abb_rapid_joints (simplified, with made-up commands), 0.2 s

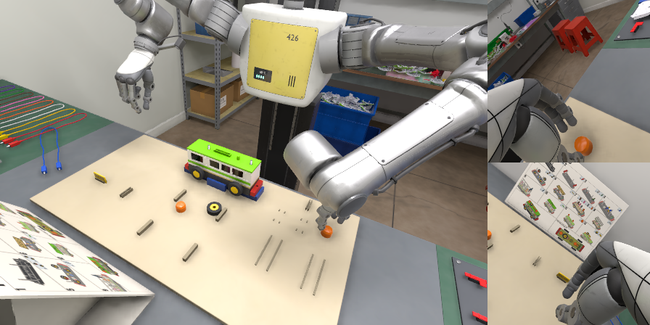R joints 117 89 -112 136 -113 58 -102, 471 -262 185, 0 0 -100, 100 0 0, 3, tips 16 37 134, 17 65 135, 7 47 80, -11 44 71. L joints 93 61 -114 94 -66 92 13, 486 309 59, 0 0 -100, 88 -47 0, 37, tips 14 -24 134, 26 -77 135, 7 -77 135, -11 -43 71. Torso joints 650. Base. Camera 943 293 505, -73 -35 -59, -47 88 6
T_ROB_R: MoveAbsJ [116.9,88.6,-112.4,135.9,-112.6,57.9,-101.5], v10, fine, tool0;
T_ROB_R: g_MoveTo 2.6;
T_ROB_R: Set_thumb [16.3,37.0,133.8];
T_ROB_R: Set_index [17.0,64.7,135.2];
T_ROB_R: Set_middle [7.1,46.8,79.9];
T_ROB_R: Set_ring [-10.6,43.5,70.8];
T_ROB_L: MoveAbsJ [93.5,60.8,-114.1,94.3,-66.5,91.6,13.0], v10, fine, tool0;
T_ROB_L: g_MoveTo 36.5;
T_ROB_L: Set_thumb [14.3,-24.4,133.7];
T_ROB_L: Set_index [25.7,-76.9,135.4];
T_ROB_L: Set_middle [6.9,-77.2,135.4];
T_ROB_L: Set_ring [-10.8,-43.5,71.1];
Set_torso [650.1];
Set_base [0.0,0.0,0.0];

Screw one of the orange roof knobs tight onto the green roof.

T_ROB_R: g_MoveTo 2.7;
T_ROB_R: Set_thumb [16.7,37.1,133.8];
T_ROB_R: Set_index [16.9,64.6,135.2];
T_ROB_R: Set_middle [7.0,46.8,79.8];
T_ROB_R: Set_ring [-10.6,43.7,70.5];
T_ROB_L: MoveAbsJ [92.1,59.9,-114.2,93.6,-67.0,90.5,13.0], v80, fine, tool0;
T_ROB_L: g_MoveTo 36.1;
T_ROB_L: Set_thumb [14.6,-24.3,133.7];
T_ROB_L: Set_index [25.7,-77.1,135.4];
T_ROB_L: Set_middle [6.9,-77.2,134.9];
T_ROB_L: Set_ring [-10.8,-43.5,71.0];
Set_base [0.0,0.1,0.0];
